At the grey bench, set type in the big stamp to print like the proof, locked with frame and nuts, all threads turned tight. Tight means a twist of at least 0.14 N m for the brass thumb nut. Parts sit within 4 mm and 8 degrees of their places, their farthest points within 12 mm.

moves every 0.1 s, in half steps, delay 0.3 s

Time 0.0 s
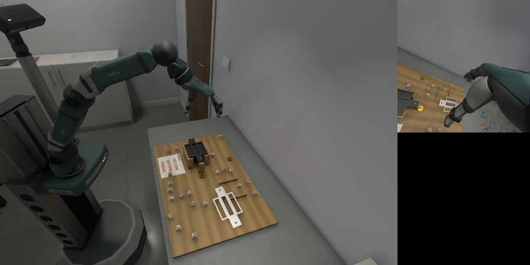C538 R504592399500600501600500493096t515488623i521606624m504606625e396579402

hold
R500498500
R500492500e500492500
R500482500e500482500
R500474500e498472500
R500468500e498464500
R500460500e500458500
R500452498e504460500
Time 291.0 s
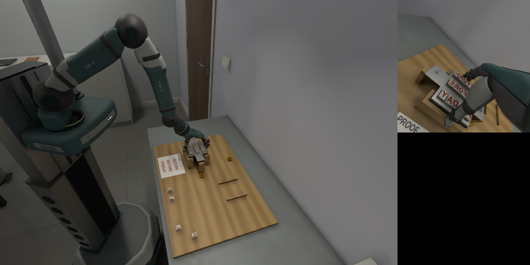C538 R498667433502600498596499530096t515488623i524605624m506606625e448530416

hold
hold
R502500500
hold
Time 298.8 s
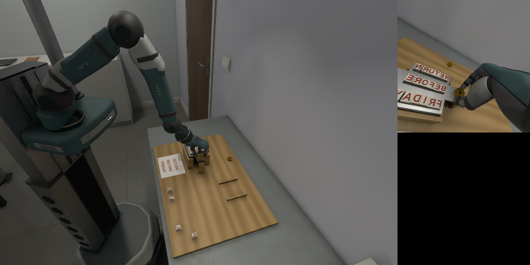C538 R503664415500600510600500497011t515529624i515565625m507544564e449527404

hold
R500500500500500500500
hold
Rt500504499m500501500
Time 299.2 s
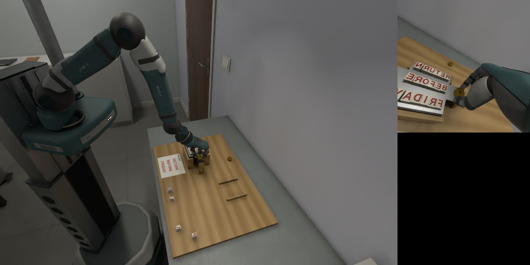C538 R503664415500600510600500497012t515528624i515566625m507544564e449528404

Rt500501500i500498500m500501500
Rt500499500i500501500m500499500
Rt500497500i500503500m500499500
Rt500497500i500503500
hold
Rt500498500m500500503
Ri500501500m500500506
R498500500498498500500m500500506
R494500501490484499500t500499500m500500506
R490500501480472500500m500500504
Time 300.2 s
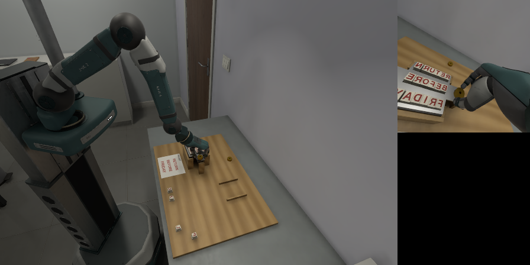C538 R503665415500600510600500497016t515525624i515569625m507543566e449528404

R489500493484478500500
R490500481492492499500m500501502
R483500473496498500500
R480500476496500500500
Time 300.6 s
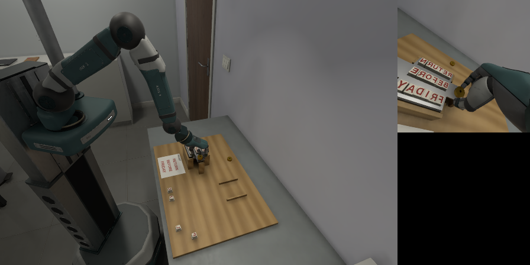C538 R502665414500600501599500510018t515524624i515571625m507543573e449527404

R510500497500500500500
R542500520i500497499
R540500536504500502500i500498500
R520500542506500501500i500499500
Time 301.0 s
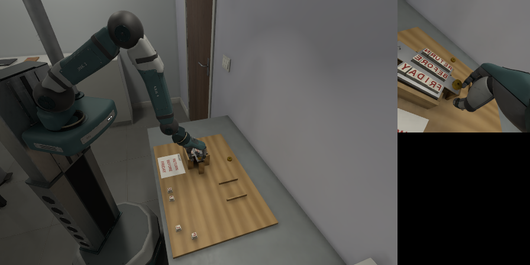C538 R499665410500600497599500512019t515524624i515571626m507544574e448527402

R516498541506500499500i500501500
R519500532506500499500t502503500
R493500509502500500500t502505500
R460498482498500500500
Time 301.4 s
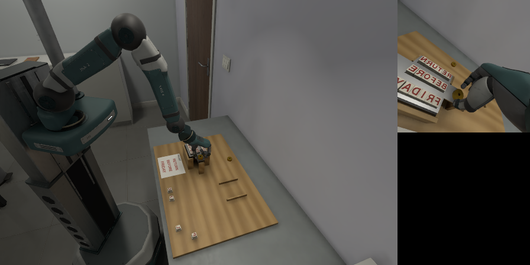C538 R506665417499600501599501512021t514520625i515569625m507544574e449529406

R460498462496500498500t500502500
R480500456494500499500
R484502459494500501500t499499500i500499500
R481500468496500500500i500496500
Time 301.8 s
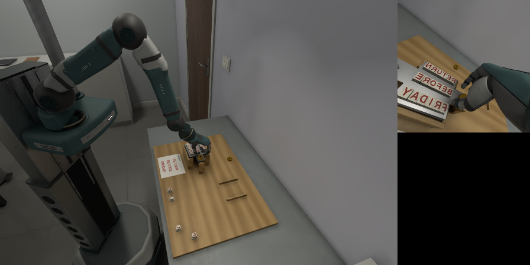C538 R502664417500600501599500512018t516525625i515570625m507544574e448528405

R507500493i500495500
R540500518502500500500
R540502536506500501500
R520502542506500501500i500501500
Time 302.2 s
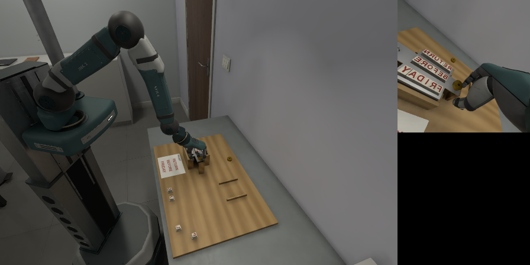C538 R499665410500600498599500512019t515524625i515573625m507544574e448527402

R516498541506500499500i500501500
R519498532504500500500
R493500507t501504499
R460500480498500500500
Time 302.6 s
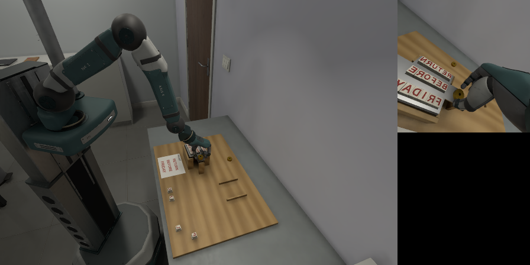C538 R506665417499600501599501512021t514521625i515569625m507544574e449529406

R460498464496500498500
R480498458494500499500
R484502459494500501500t500499500
R481502466494500501500
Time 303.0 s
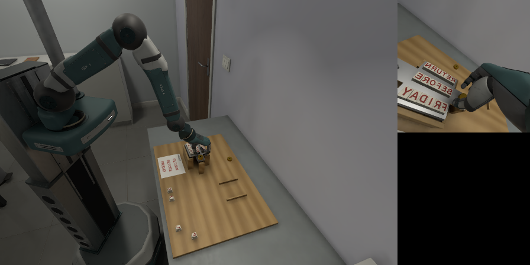C538 R504665418499600502599501512018t515524624i515570625m507544574e449528406

R505500491498500500500i500496499
R540500518502500500500i501496499
R540502536506500501500
R520502544506500501500i500500501
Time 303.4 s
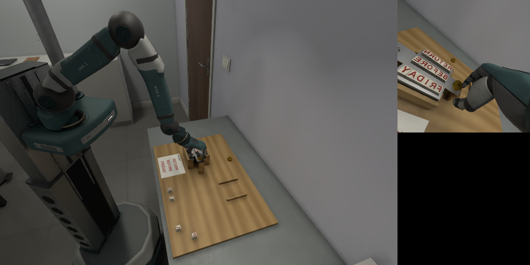C538 R499665410500600497599500512019t515524624i515572626m507544574e449527402

R516498541506500499500i500501500
R519498532504500500500
R493500507t500504500
R460500480498500498500
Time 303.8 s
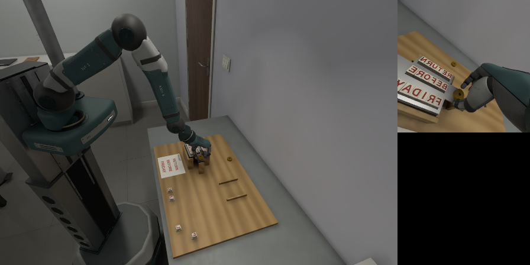C538 R506665417499600501599501512021t515521624i515570625m507544574e449529406

R460498464496500498500
R480498458494500499500t499500500
R484502459494500501500t500499500
R475502464494500501500i499497500
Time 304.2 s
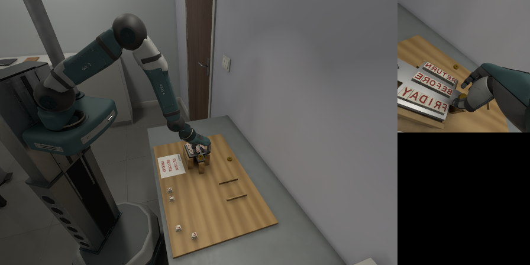C538 R502665417500600501599500512018t515524624i516570625m507544574e449528405

R478500478i499496500
Ri500495500
Ri500498500
hold
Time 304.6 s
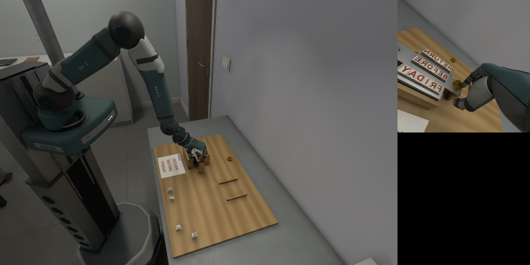C538 R498665409500600497599500512019t515524624i515572625m507544574e448527402

Ri500501500
hold
R515500507
R542500520502500500500
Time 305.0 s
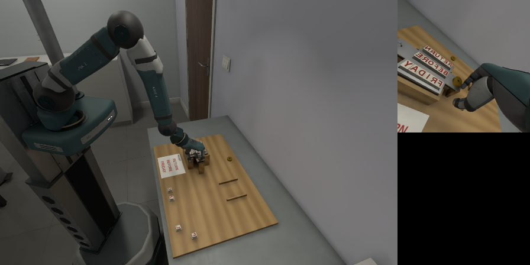C538 R498665409500600497599500512018t515524624i515569625m507544574e448527402

R547500534504500502500
R526500542506500501500
R514500543506500499500
R520498538506500499500
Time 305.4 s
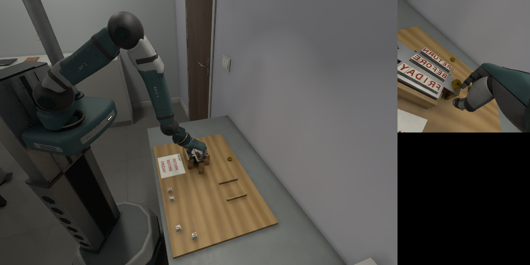C538 R503665412500600498599500512018t515524624i515570625m507544574e449528404

R508500521t501503500
R473500492t500504499
R457498470498500498500t500503500
R472498458494500499500t500501500
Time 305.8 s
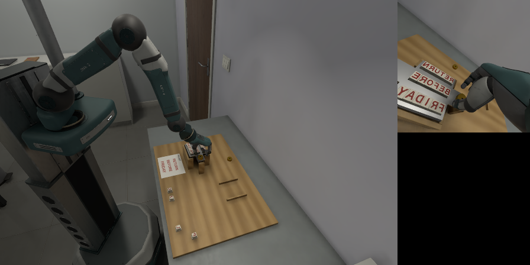C538 R507665420500600502599500512021t515521625i515570625m507544574e450530407

R484500457494500501500
R478502462494500501500
R490502479
R527500508500500500500i501496500
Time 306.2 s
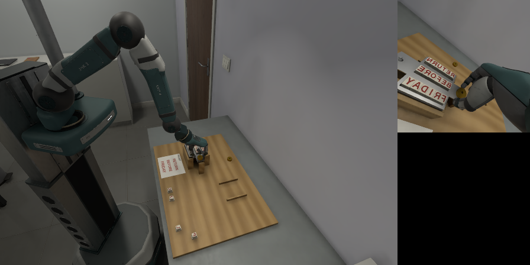C538 R502665414501600499599500512019t515524624i515572626m507544574e449527404

R545502530504500502500i501497500
R528502540506500501500i500499500
R514500541506500499500
R520498538506500499500
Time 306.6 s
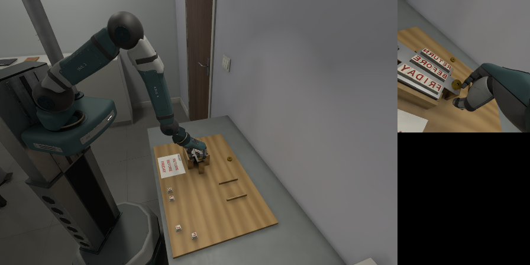C538 R503665412500600498599500512018t515524624i515570626m507544574e449529404

R510498521
R473500492500500500500
R457498470496500498500t500503499
R470498459494500499500t500501500
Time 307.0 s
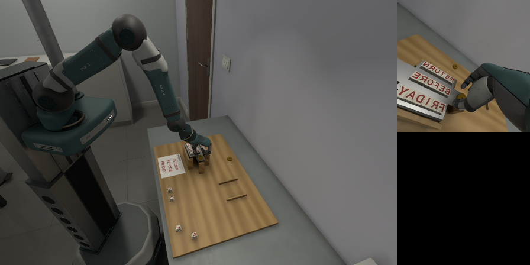C538 R507665420500600502599500512020t515522625i515569625m507544574e450530407

R484500459494500501500
R478502462494500501500
R490502477
R527502506500500500500t500499500i501496499
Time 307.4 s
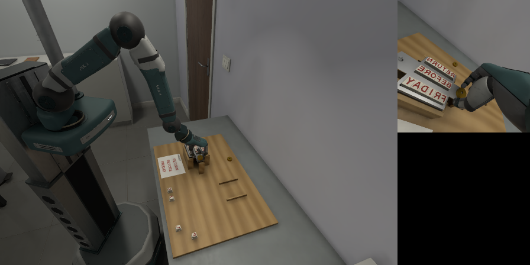C538 R501665414501600499599499512019t516525624i515573626m507544574e449527404

R543502530504500502500
R528502542506500501500i500499500
R516498541506500501500i500501500
R519498536506500499500
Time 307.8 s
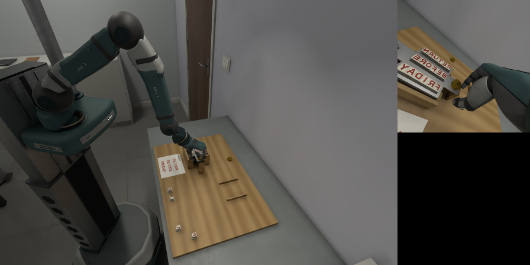C538 R503665412501600498599500512018t515524625i515569625m507544574e449529404

R508500521t501504499
R473500494500500500500t500505499
R457498470496500500500
R470498459494500499500t499501500
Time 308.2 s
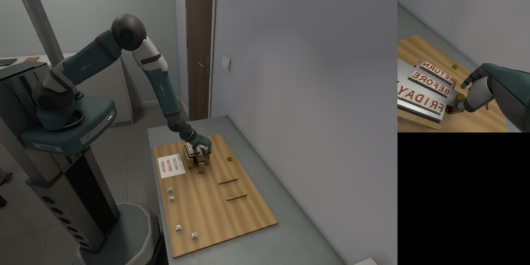C538 R507665420500600502599500512021t515521625i516570625m507544574e450530407

R484500457494500499500
R480502462494500501500t500499500
R490502479i499496500
R527502506500500500500i500495500
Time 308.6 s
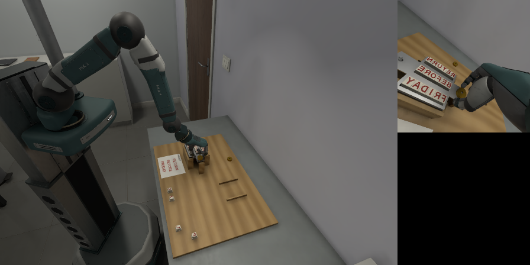C538 R501665414501600499599499512019t515525624i515573625m507544574e449528404

R543502528504500500500i500496500
R528502542506500501500i500499500
R516498543506500501500
R520498538506500499500i500501500
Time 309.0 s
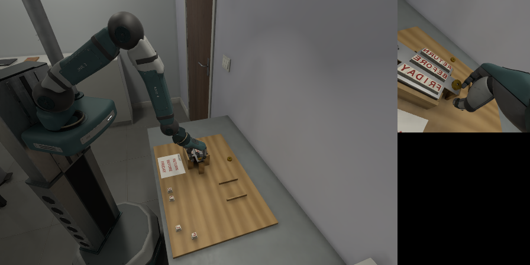C538 R503665412500600498599500512018t515524624i515569625m507544574e449529404

R508498521t501503500
R473500492500500500500t500504500
R457498470496500500500
R472498458494500499500t500501500
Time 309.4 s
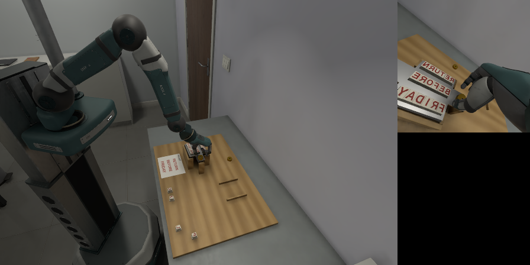C538 R507665420500600502599500512021t515521624i515569625m507544574e450530407

R484500457494500499500
R478502462494500501500t500499500
R475502470
R485500485498500500500i500496499
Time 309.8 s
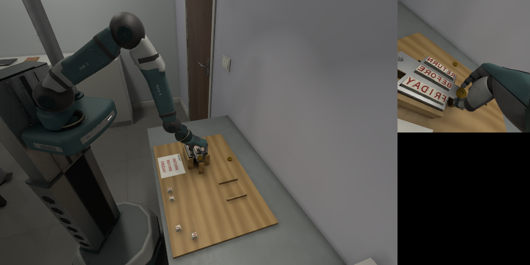C538 R502665414501600499599499512019t515524624i515573626m507544574e449528404

hold
Ri500499500
hold
Ri500501500
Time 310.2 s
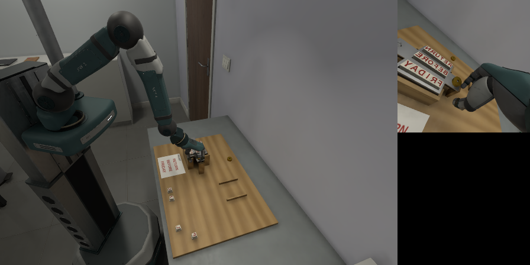C538 R498665409501600497599500511018t515524624i515570625m507544574e448527402

R504500502
R527502513502500500500
R549502528504500502500
R540500538506500501500
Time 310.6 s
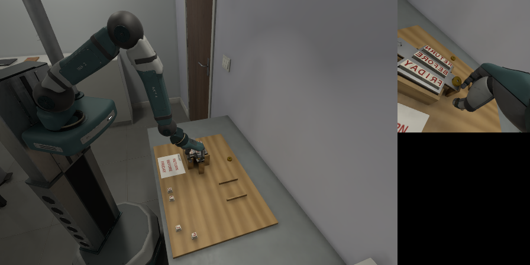C538 R498665409500600497599500511018t515524624i515570625m507544574e448527402

R520500542506500499500
R516498541506500499500
R519498532504500500500t501503500
R493500507
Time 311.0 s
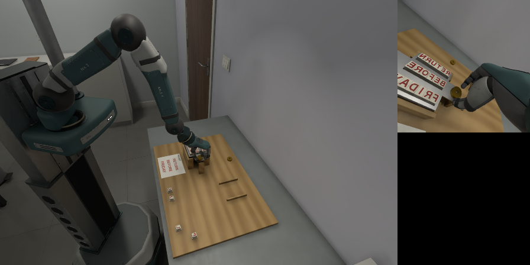C538 R505666415499600500599501511020t514522625i515570625m507544574e450529405

R460500482498500500500t500505499
R460498464496500498500
R480498458494500499500t500501500
R484502459494500501500t500499500
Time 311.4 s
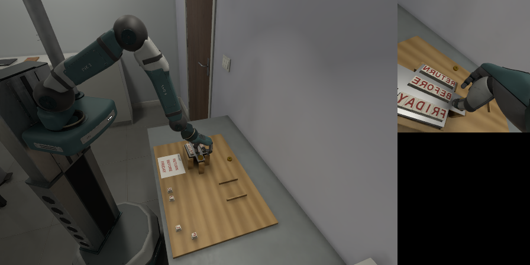C538 R505665419499600502599500511019t515523625i515570625m507544574e449529406

R481502468494500501500i500497500
R505500491498500500500i500496500
R540500518502500500500i501496500
R540502536504500502500
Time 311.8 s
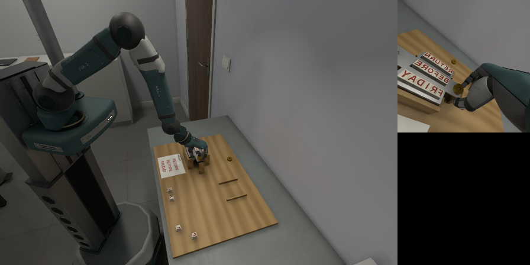C538 R500665411500600498599500511019t515525624i515573625m507544574e449527402

R520500542506500501500i500499500
R516498541506500499500i500501500
R519498532506500499500
R493500507502500500500
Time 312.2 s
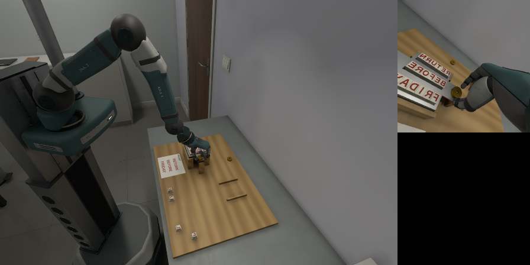C538 R505666415499600500599501512020t515522624i516569625m507544574e450529405

R460500480498500500500t500504500
R460498464496500498500t499502500
R480498458494500499500t499500500
R484502459494500501500
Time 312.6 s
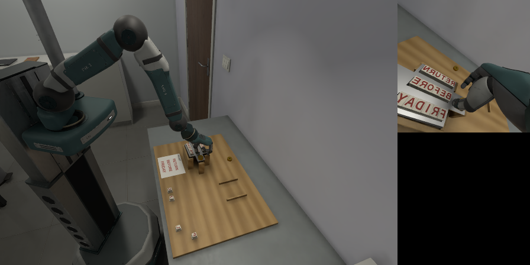C538 R505666419499600502599500512019t516523624i516570625m507544574e449529406

R481502468494500501500t500499500i500496499
R505500491498500500500
R540500518502500500500i500495499
R540502536506500501500
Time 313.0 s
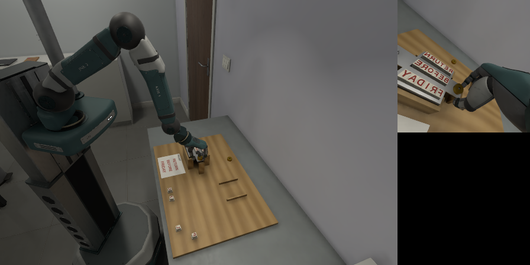C538 R500665411500600498599500511020t515524624i515573626m507544574e449527402

R520500544506500501500i500500501
R516498541506500499500
R519498532504500500500
R493500507t501504500
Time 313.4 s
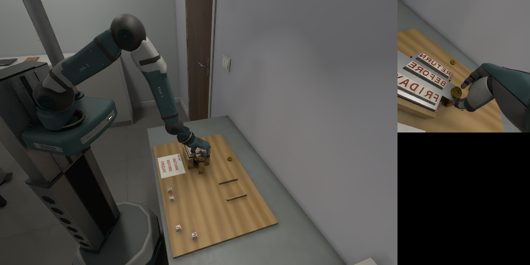C538 R505666415499600500599501511019t514522624i515568625m507544574e450529405

R460498480498500498500
R460498464496500498500
R480498458494500499500
R484502459494500501500t499500500
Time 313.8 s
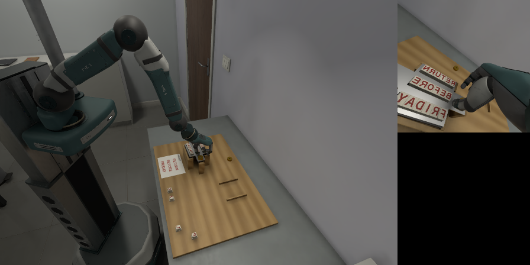C538 R505666419499600502599500511019t515523625i515570626m507544574e449529406

R481502468494500501500i500497499
R505500491498500500500t500499500i500496499
R538500519502500500500t500499500i500496499
R540502536504500502500
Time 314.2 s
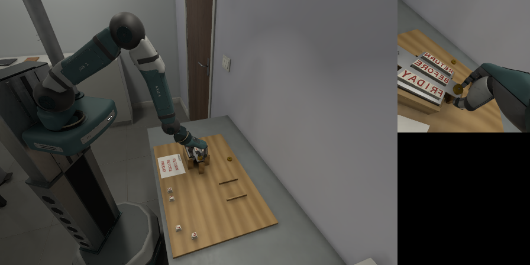C538 R500665411500600498599500511019t515525625i515573626m507544574e449527402

R520502542506500501500i499500500
R516498541506500499500i500501500
R523496536506500499500
R520486522t501504499
